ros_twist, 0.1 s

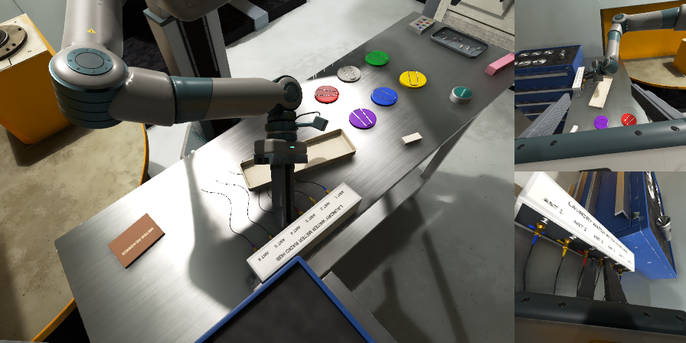R 725 -312 35, 60 -58 -55, -6 -72 69, 15. L 646 164 292, -6 -92 -38, -100 4 5, 128. Camera 901 -471 600, -46 30 -84, 67 74 -10

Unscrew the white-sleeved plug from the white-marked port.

right_twist: {linear: {x: 0.002, y: -0.006, z: -0.005}, angular: {x: 1.89, y: -0.12, z: -0.01}}
right_gripper: {position: 0.015}
left_twist: {linear: {x: 0.004, y: 0.001, z: -0.002}, angular: {x: 0.00, y: 0.00, z: 0.00}}
left_gripper: {position: 0.128}
